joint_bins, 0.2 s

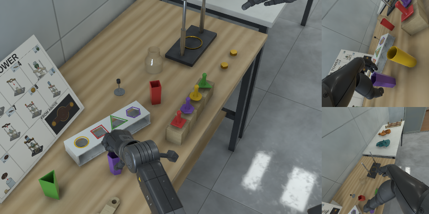R joints 11 134 29 136 -87 80 -9, 382 -303 1201, 76 16 -62, 3 -98 -22, 96, tips 15 -12 123, 21 106 124, 4 106 125, -13 107 122, -28 104 102. L joints 54 24 -52 83 43 -49 -18, 629 66 835, 42 6 -91, -53 83 -19, 55, tips 15 -12 124, 24 -82 126, 6 -82 125, -10 -41 66, -22 -39 60. Torso joints 262. Base. Camera 237 695 1800, 26 -64 -72, -93 -38 1

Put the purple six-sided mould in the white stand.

128 128 128 128 128 128 128 255 128 128 128 128 128 128 128 128 128 128 128 128 128 128 128 128 128 128 128 128 128 128 93 128 121 128 128 136 128 128 136 128 128 128 128 128 128 128 128 128 128 128
